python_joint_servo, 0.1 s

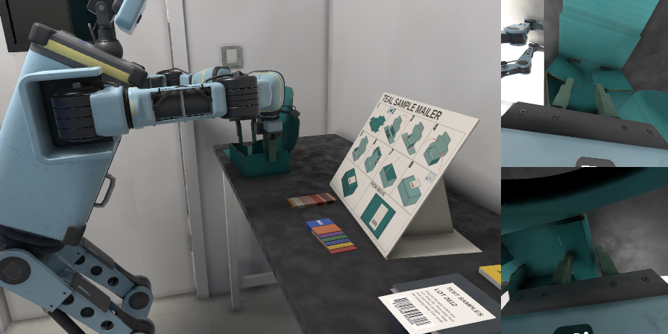R joints 120 1 -95 65 -85 83 -117, 561 46 894, 0 5 -100, 1 -100 -5, 43. L joints 115 49 -87 95 -83 82 -44, 541 241 905, -1 -22 -97, 100 2 -1, 41. Torso joints 387. Base. Camera 186 -1105 1235, 25 92 -30, 96 -27 -5
right.servo_j([2.089, 0.013, -1.665, 1.136, -1.491, 1.451, -2.037])
right.gripper.move(0.043)
left.servo_j([2.008, 0.862, -1.518, 1.656, -1.443, 1.430, -0.766])
left.gripper.move(0.041)
torso.move(0.387)
base.move(0.000, 0.000, 0.000)

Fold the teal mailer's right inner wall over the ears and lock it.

right.servo_j([2.088, 0.011, -1.666, 1.130, -1.492, 1.450, -2.041])
left.servo_j([1.999, 0.859, -1.526, 1.648, -1.450, 1.426, -0.771])
left.gripper.move(0.042)
